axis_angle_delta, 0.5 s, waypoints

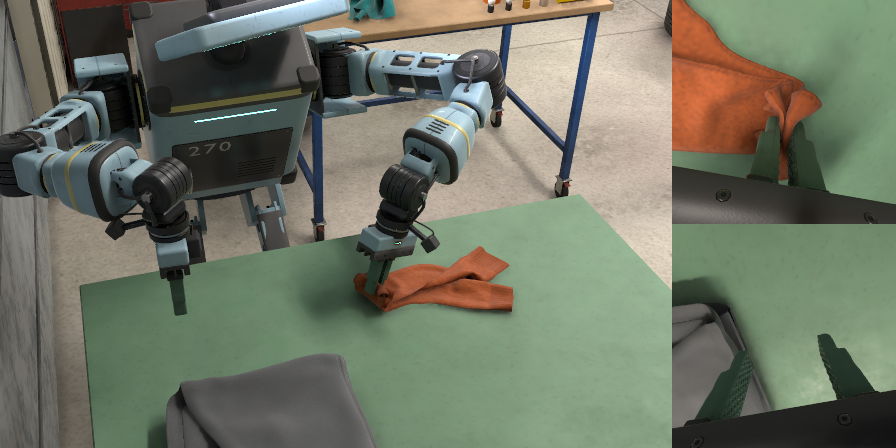R 598 -194 164, 9 -1 -100, -99 6 -9, 61. L 533 178 36, 14 -31 -94, 36 -87 34, 9. Base. Camera 1702 -267 1091, -77 24 -59, 30 95 0

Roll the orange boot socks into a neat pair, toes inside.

right position: 0.0 0.0 0.0
left position: -0.1 0.5 1.3; rotation: 0.24 0.70 -0.68 1.6; gripper: 0.6
